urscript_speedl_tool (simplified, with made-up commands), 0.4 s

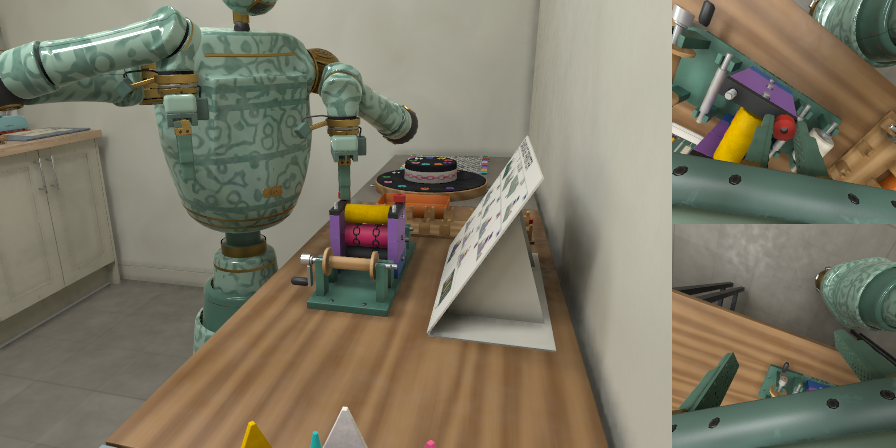R -260 164 868, 0 100 0, -31 0 95, 110. L 11 258 1039, 0 100 0, -7 0 100, 24. Base. Camera 424, -1 30 95, 100 3 0

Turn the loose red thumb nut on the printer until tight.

right: speedl(in_tool([0.000, 0.000, 0.000, 0.00, 0.00, 0.00]), a=5)
right: rq_move(0)
left: speedl(in_tool([0.000, 0.000, 0.000, 0.01, 0.00, -0.98]), a=5)
left: rq_move(177)
set_base([0.000, 0.000, 0.000])
